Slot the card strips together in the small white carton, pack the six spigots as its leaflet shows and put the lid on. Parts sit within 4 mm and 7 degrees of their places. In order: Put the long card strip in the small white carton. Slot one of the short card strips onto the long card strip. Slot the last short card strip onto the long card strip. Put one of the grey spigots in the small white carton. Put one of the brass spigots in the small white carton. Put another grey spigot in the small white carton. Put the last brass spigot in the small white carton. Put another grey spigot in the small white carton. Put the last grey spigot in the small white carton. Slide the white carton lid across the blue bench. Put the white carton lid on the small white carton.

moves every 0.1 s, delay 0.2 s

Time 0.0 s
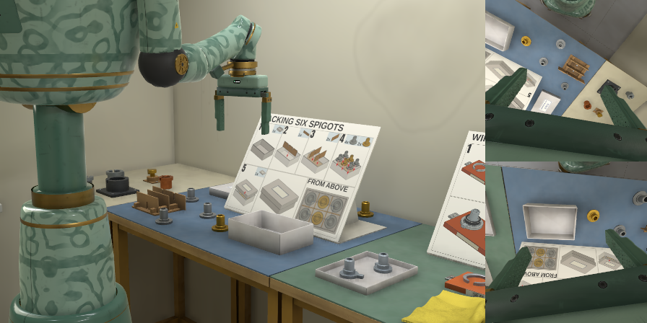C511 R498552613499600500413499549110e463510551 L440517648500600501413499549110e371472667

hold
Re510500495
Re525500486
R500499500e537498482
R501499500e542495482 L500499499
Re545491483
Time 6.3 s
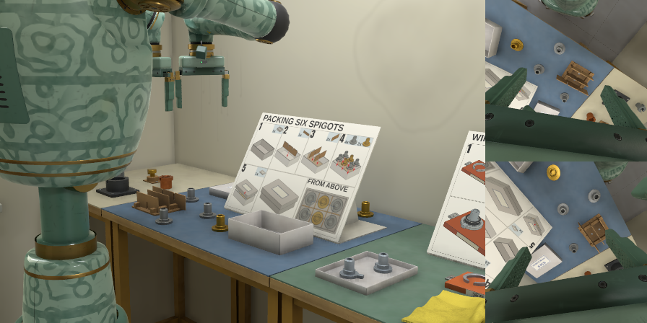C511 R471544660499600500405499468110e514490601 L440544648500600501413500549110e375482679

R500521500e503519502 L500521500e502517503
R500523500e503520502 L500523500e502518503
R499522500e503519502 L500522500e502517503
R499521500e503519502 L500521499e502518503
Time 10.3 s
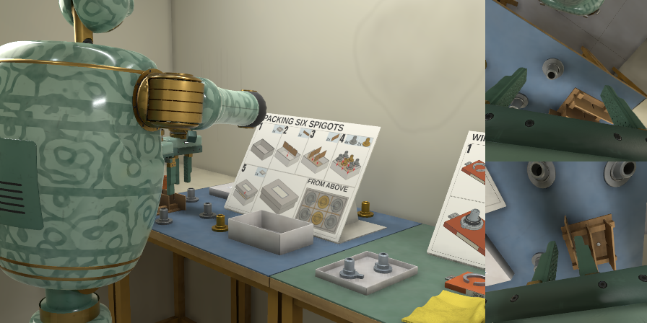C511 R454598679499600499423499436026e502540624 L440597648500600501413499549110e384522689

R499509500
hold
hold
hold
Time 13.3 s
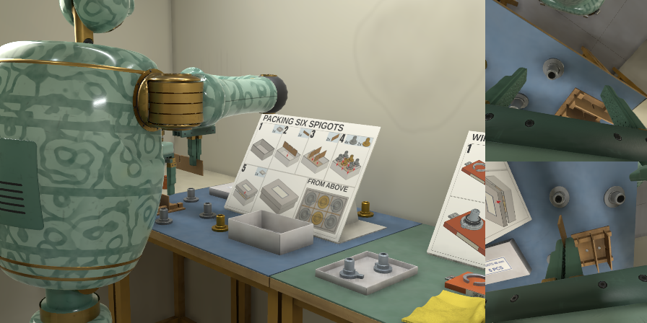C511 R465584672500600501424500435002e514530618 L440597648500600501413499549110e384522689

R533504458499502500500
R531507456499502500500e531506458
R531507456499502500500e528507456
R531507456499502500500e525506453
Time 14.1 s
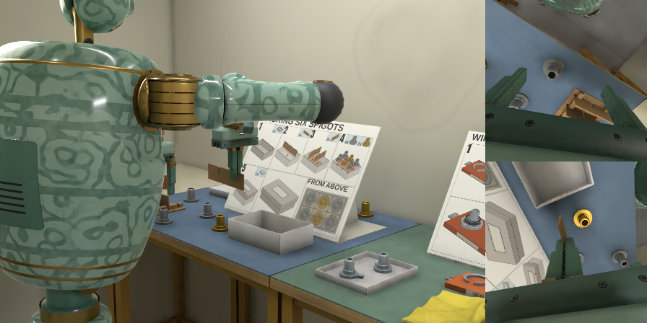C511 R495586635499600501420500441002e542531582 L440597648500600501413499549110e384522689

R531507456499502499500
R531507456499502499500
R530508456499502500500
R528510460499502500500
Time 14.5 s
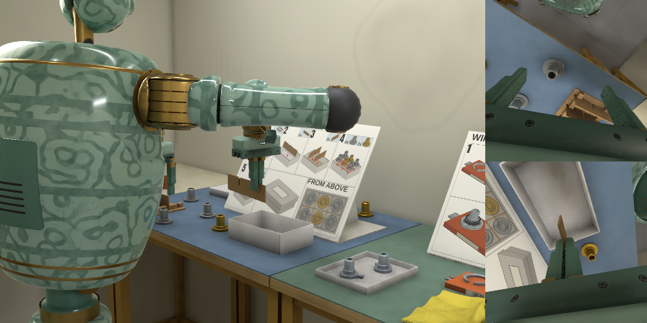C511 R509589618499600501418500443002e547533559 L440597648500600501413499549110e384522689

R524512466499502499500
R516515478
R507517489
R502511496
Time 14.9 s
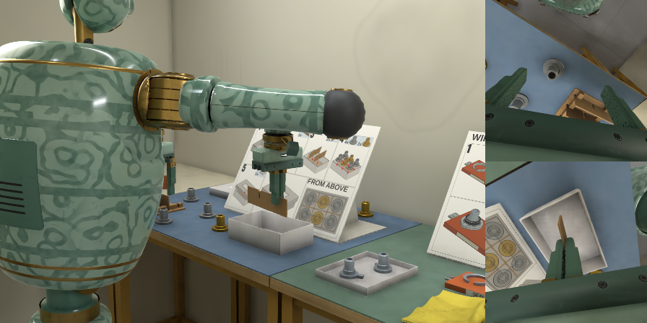C511 R520594602499600500416499445002e545532536 L440597648500600501413499549110e384522689

hold
R499500500
hold
R500500500
R500501501
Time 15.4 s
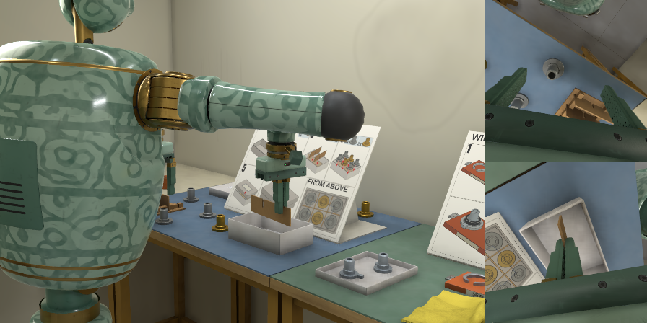C511 R521598601500600499416500445002e544533533 L440597648500600501413499549110e384522689

R500502502500501500500
R500504502
R500505501
R500505500
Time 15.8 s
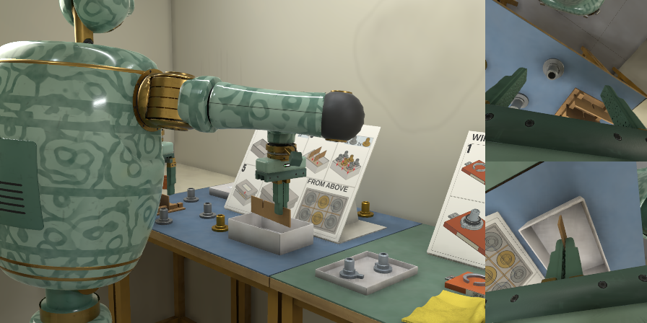C511 R521599602500600499416499446002e544533534 L440597648500600501413499549110e384522689

R500504499501498500500
R501504500501495500500
R502505501500493500500
R503505502500491500500
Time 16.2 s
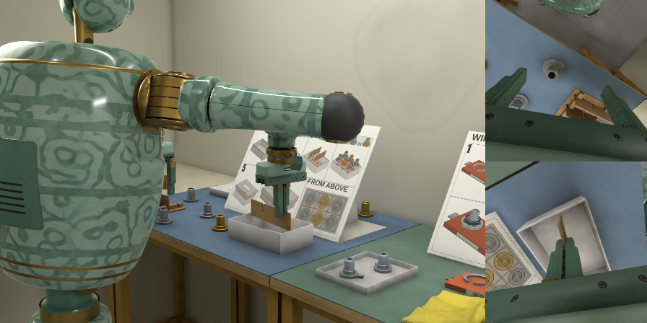C511 R521601602500600500416500445002e544534534 L440597648500600501413499549110e384522689

R503504502500491500500
R502503502500492500500
R501504502500493500500
R501505501500495500500
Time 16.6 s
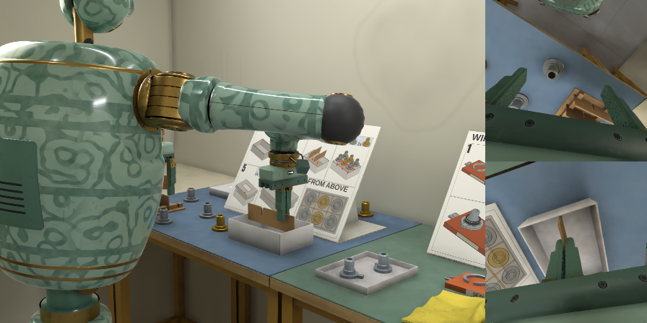C511 R522603602499600500424499435002e544535534 L440597648500600501413499549110e384522689

R501505500
R500504500
R499504500
R499505500
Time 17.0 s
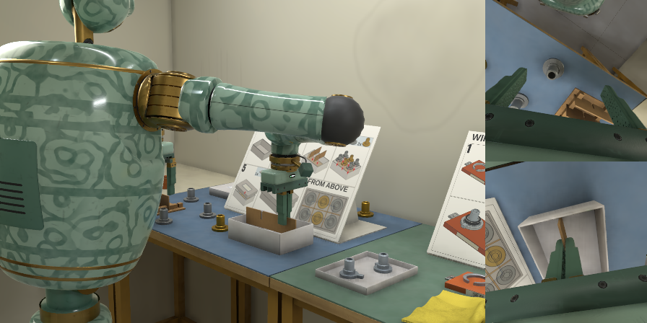C511 R523605603499600500429499430002e545535535 L440597648500600501413499549110e384522689

R500506499
R500506499
R500505500
R500505500
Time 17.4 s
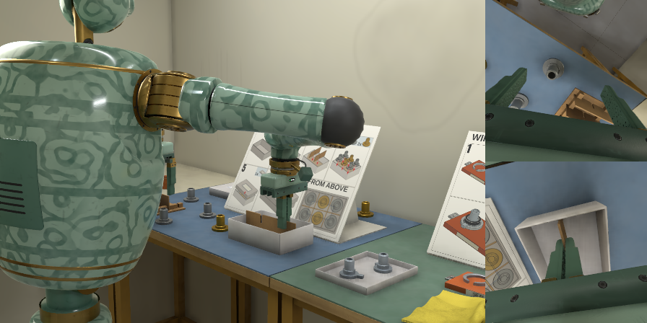C511 R523608603499600500429499430002e545536536 L440597648500600501413499549110e384522689

R500505500
R500505499
R499505499
R499504500
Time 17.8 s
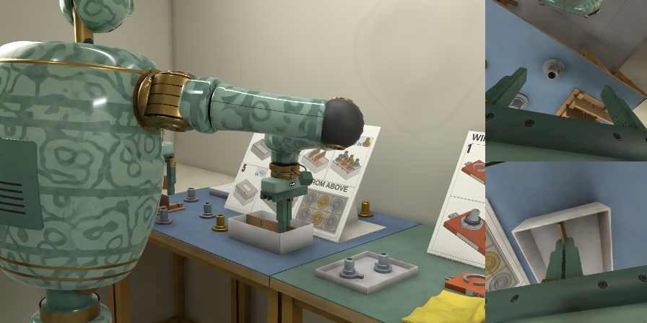C511 R523610603499600500429499430002e545537536 L440597648500600501413499549110e384522689

hold
R500501500
hold
R500501500500499499524
hold
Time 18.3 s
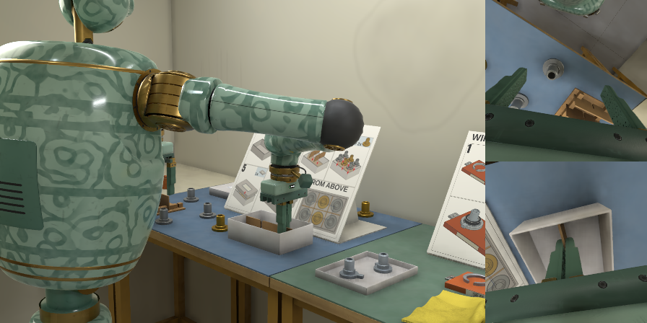C511 R523611603499600500429499430002e545537536 L440597648500600501413499549110e384522689

R500499500500500500500
hold
hold
hold
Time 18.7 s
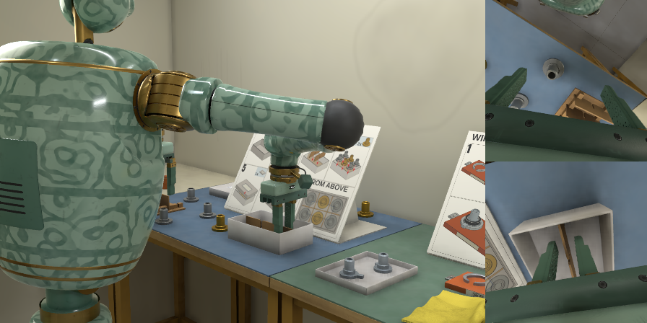C511 R523611603499600500429499429026e545537536 L440597648500600501413499549110e384522689

R500488500 L493500507
R498476501 L486500516
R490468508 L478499525
R481467518 L473499531
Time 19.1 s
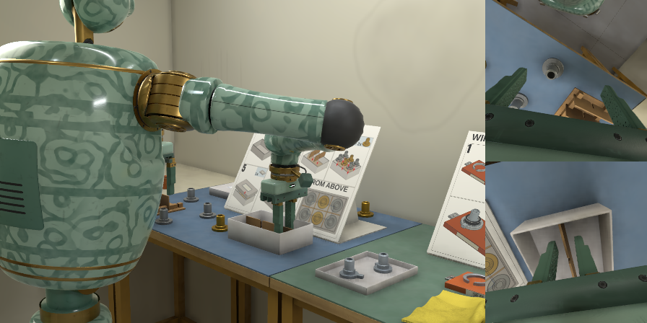C511 R523609603499600500429500430026e545537536 L439597649499600501413499549110e382522689

R471478528 L470500535
R463491536500501500500 L468501537500500499500
R459498539e503504562 L467500538
R459499539 L467500538
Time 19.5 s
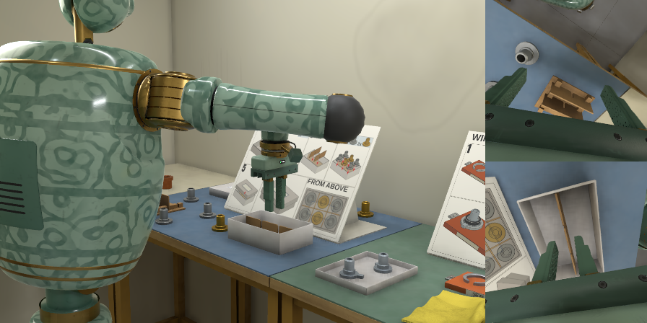C511 R515597610499600500429500430026e546536544 L428597661500600501413499549110e365522692

R459499538 L468500538
R459499538 L468500538
R460499539 L468500538500500500500
R459499539501501501500 L468500538
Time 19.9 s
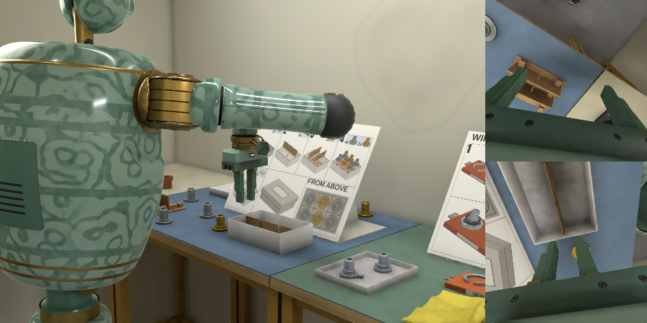C511 R498597626500600500428500430026e545537571 L414597678501600500413500549110e344524689

R459498539 L468500538
R460498538 L468500538
R460499538 L470500535
R459499539500501500500e464503542 L473500531
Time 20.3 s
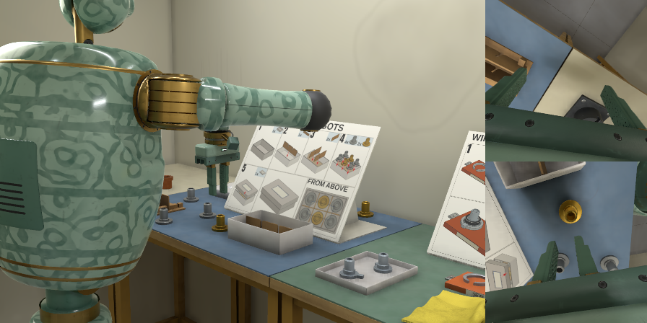C511 R482597640500600500428500431026e535537595 L401597692500600500413501549110e329526684

R459499539 L479499525
R460499539 L485499518
R461499539 L493499508
R461500538502501501500 L498499502
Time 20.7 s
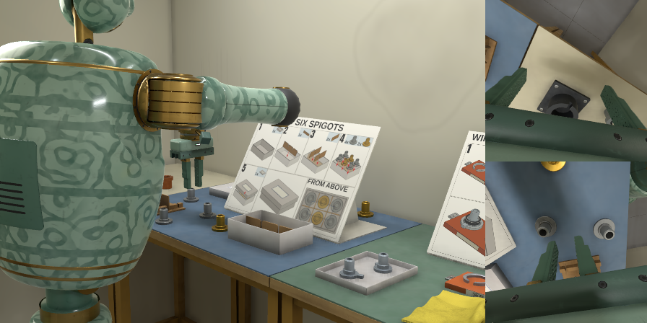C511 R462596658500600499427499432026e519537614 L387598707500600499413500549110e322527680

R465507534
R470514529
R482519518
R493520507
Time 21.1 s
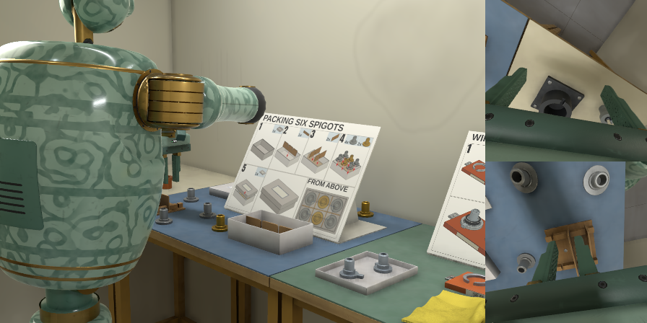C511 R447596672500600499426499432026e499538625 L385597710500600500413500549110e321527679

R500514501
hold
hold
R500500500500500500500
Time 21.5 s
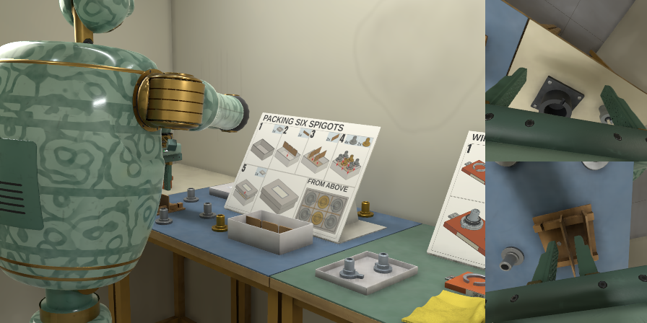C511 R440604679500600500426500432026e492543627 L385597710500600500413500549110e321527679

hold
hold
R501505499
R501510498
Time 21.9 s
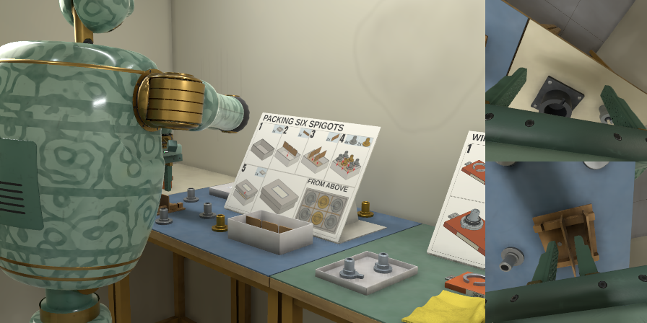C511 R440605679499600500426500432026e492543627 L385597710500600500413500549110e321527679

R501512498
R500512499
R500509500
hold
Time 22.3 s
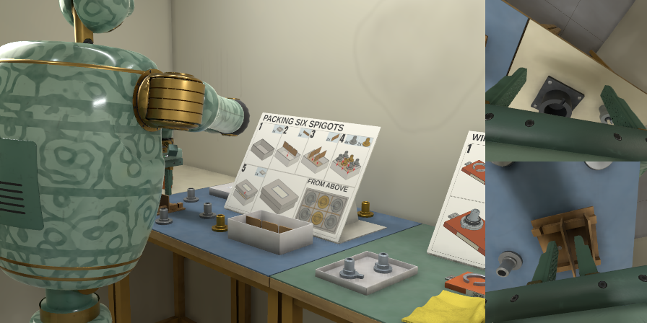C511 R441607678499600500426500432026e492545627 L385597710500600500413500549110e321527679

R500500500
R500500499500500500474
hold
hold
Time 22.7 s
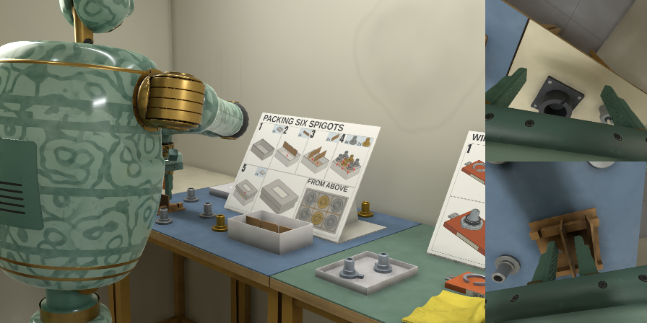C511 R441611678499600500426500432026e492547627 L385597710500600500413500549110e321527679

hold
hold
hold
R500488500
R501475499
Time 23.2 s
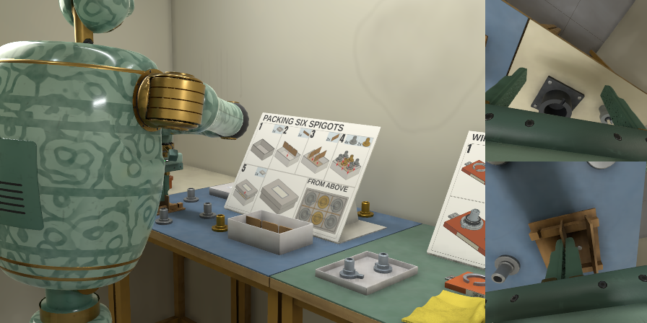C511 R441611678499600500426499432002e492547627 L385597710500600500413500549110e321527679

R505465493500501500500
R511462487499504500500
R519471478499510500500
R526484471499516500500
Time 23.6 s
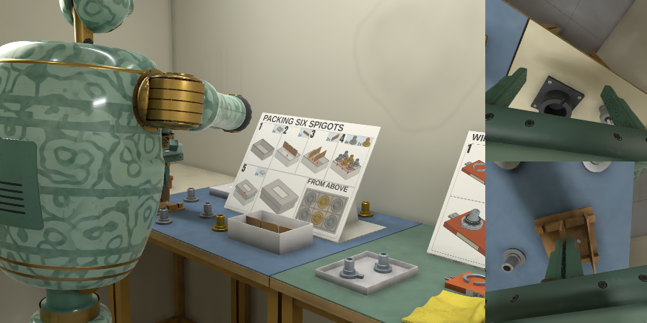C511 R442602677500600500426500433003e494541627 L385597710500600500413500549110e321527679

R532495465499519500500
R535500462499520500500
R535501461499520500500e540496470
R535501460499520500500
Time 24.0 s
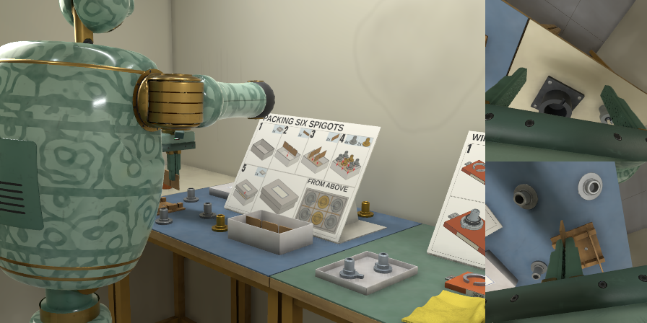C511 R453594667500600500414500449002e509533621 L385597710500600500413500549110e321527679

R535501460499520500500
R535502461499520500500
R535502461499520500500
R536501460499520500500
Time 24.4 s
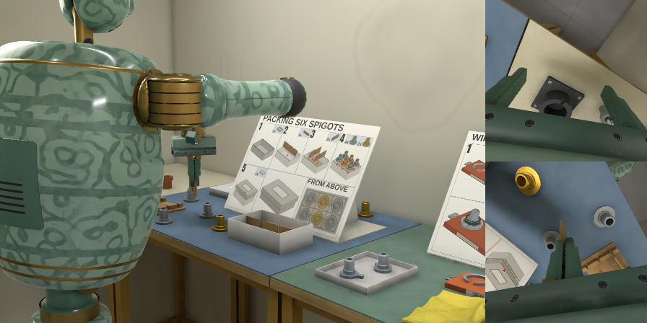C511 R468594650500600501403500477002e526531607 L385597710500600500413500549110e321527679

R536501460499520500500
R535502460499519500500
R536502460499519500500
R536501461499520500500
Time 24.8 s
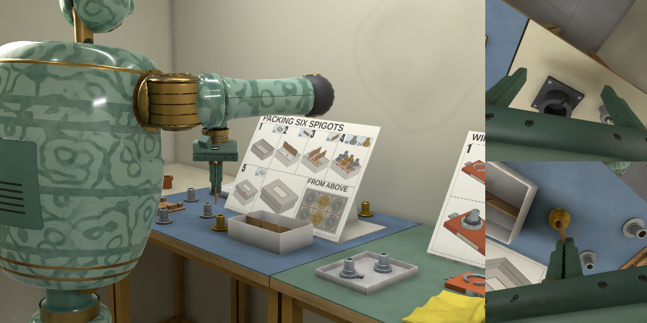C511 R483595634499600501400499506002e539529588 L385597709500600500413500549110e321527679

R534501462499519500500
R530502466499517500500
R522505475499513500500
R514508484499508499500
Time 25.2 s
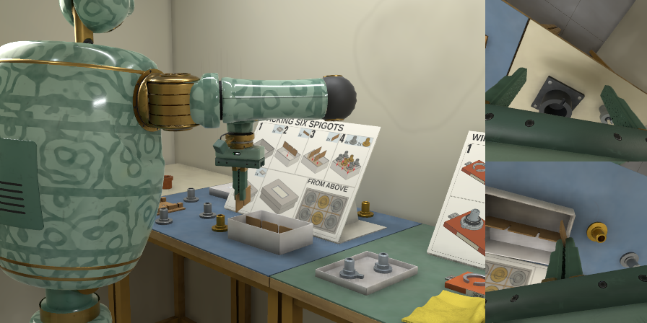C511 R499595619499600500406499533002e546528565 L385597709500600500413500549110e321527679

R507506492499504499500
hold
R500500500
hold
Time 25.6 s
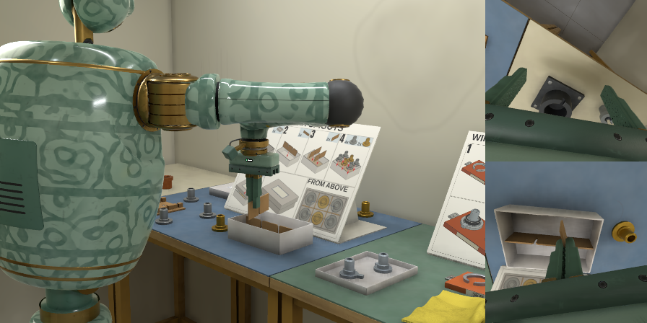C511 R506597611500600499411500545002e547529553 L385597709500600500413500549110e321527679

hold
R500501500
R500503501
R500504501
R500505500
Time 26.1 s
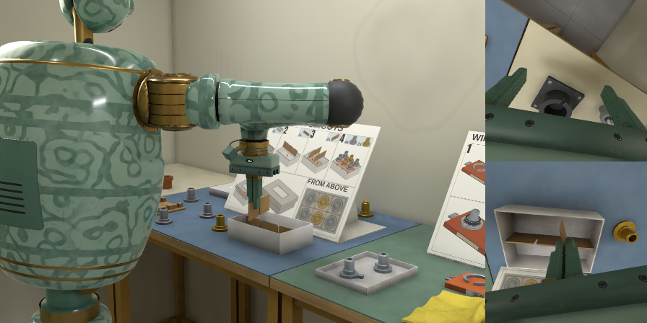C511 R506598611500600499411500546002e547529553 L385597709500600500413500549110e321527679

R500505499
R499505499501502500500
R498505500501507500500
R498505501500512500500
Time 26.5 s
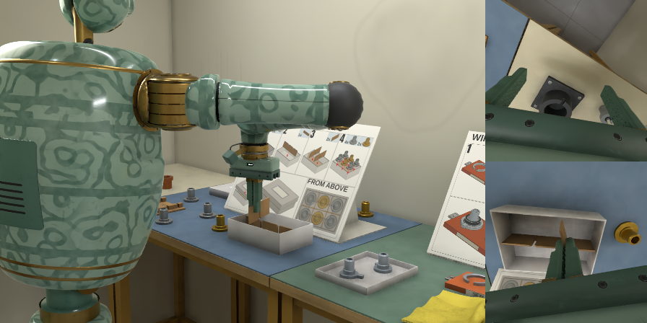C511 R506600612500600499411500545002e547530554 L385597709500600500413500549110e321527679

R498505502500514500500
R497504502500514500500
R498504501500513500500
R500505500500511500500
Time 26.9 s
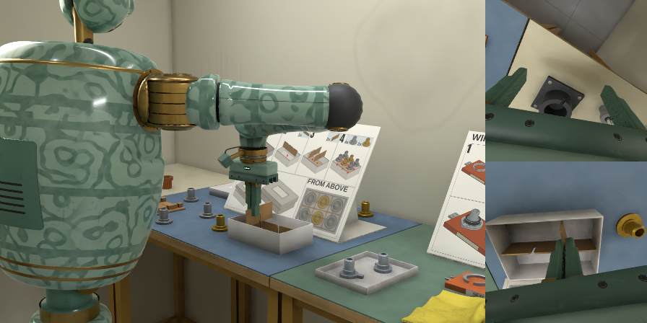C511 R505603612500600500420500560002e547531555 L385597709500600500413500549110e321527679

R501504498500506500500
R502503497
R502504497501501500500
R501505498
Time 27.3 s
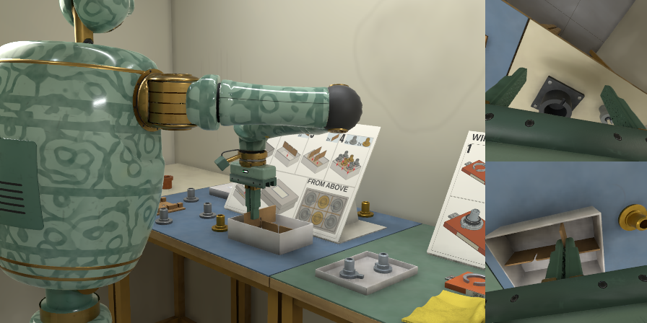C511 R505604612500600499429500570002e547532556 L385597709500600500413500549110e321527679

R500505499500500500500
R500505500
R500505500
R500505500
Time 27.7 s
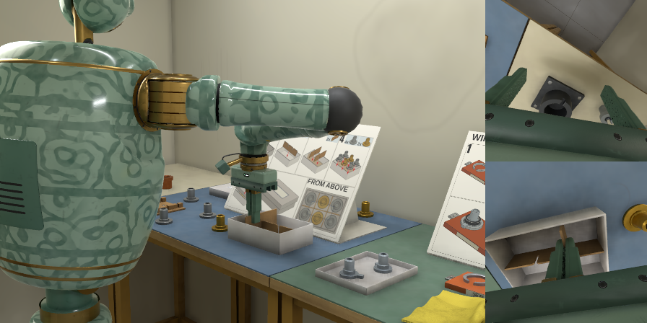C511 R505607612500600500429500571002e547533555 L385597709500600500413500549110e321527679

R500506499
R500506499
R500505500
R500505500
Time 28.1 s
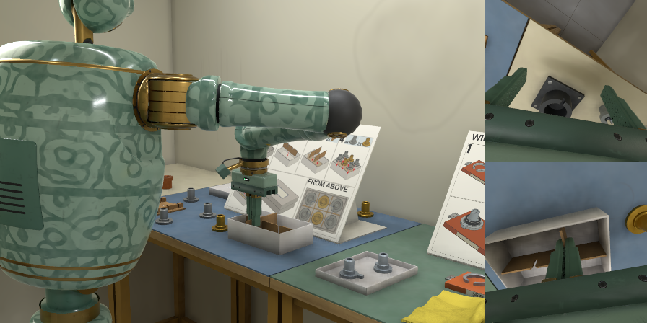C511 R506609611500600500429500571002e547534555 L385597709500600500413500549110e321527679

R500504500
hold
hold
R500500499500500500524
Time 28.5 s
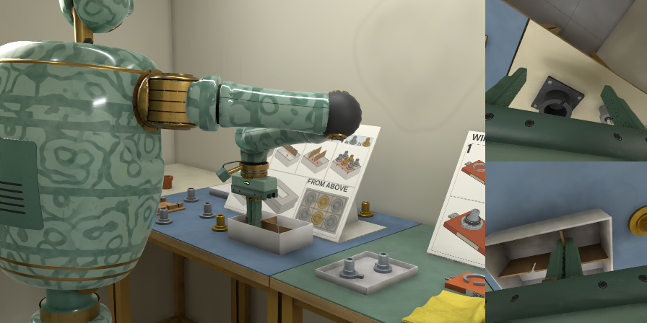C511 R506611612500600500429500570002e547535556 L385597709500600500413500549110e321527679

hold
R500499500
hold
hold
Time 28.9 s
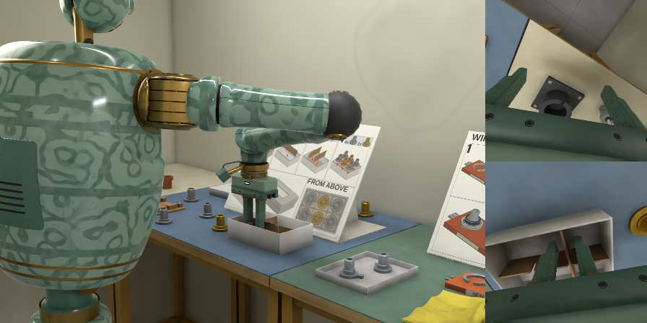C511 R506611611500600499429500570026e547535555 L385597709500600500413500549110e321527679

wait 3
R499488499
R499476500
R496465503500498500500
R492461507500496500500
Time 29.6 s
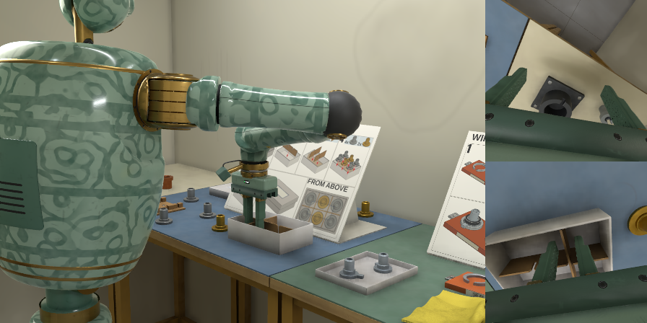C511 R506610612500600499429500570026e547534555 L385597709500600500413500549110e321527679

R483472515500490500500
R475487522500484500500
R470496526500481500500
R469498527500480500500
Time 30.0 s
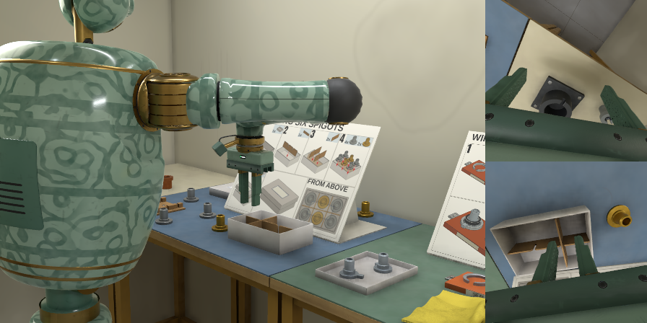C511 R502595615500600500424500565026e547528559 L385597709500600500413500549110e321527679

R468498527500480500500
R469498527500481500500
R469498528500481501500
R469498528500481501500
